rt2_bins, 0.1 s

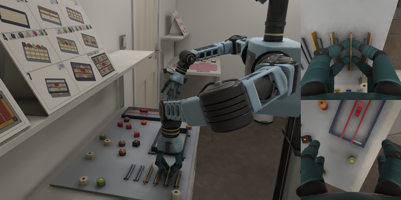R 462 -314 944, 38 18 -91, 42 -91 0, 112, tips 19 -66 131, 19 66 131, -19 66 131, -19 -66 131. L 365 229 851, 0 0 -100, -100 0 0, 1, tips 19 9 131, 19 -8 131, -19 -8 131, -19 9 132. Base. Camera 250 999 1364, 22 -92 -32, -97 -23 1

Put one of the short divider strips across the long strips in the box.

0 128 128 128 128 128 128 0 128 128 128 128 128 128 128 128 128 128 128 128 128 128 129 128 128 128 255 128 128 127 128 129 126 128 131 126 128 127 126 128 128 128
